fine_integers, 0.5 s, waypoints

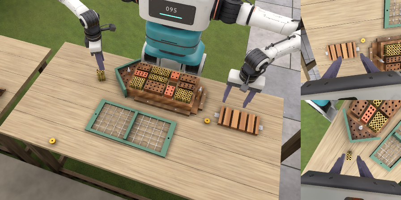R 334 -278 128, -1 3 -100, 89 45 1, 48. L 360 360 143, 0 0 -100, 0 -100 0, 75. Base. Camera 1034 201 1029, -53 -17 -83, -32 95 1
33402,-27815,12837,-16356,-26559,-329,4806,36005,36012,14343,31382,74,42,7527,0,0,0

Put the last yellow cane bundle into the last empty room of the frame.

33739,-29768,10379,-16086,-26953,-54,4806,36029,36016,14338,31395,71,38,7527,2,0,0
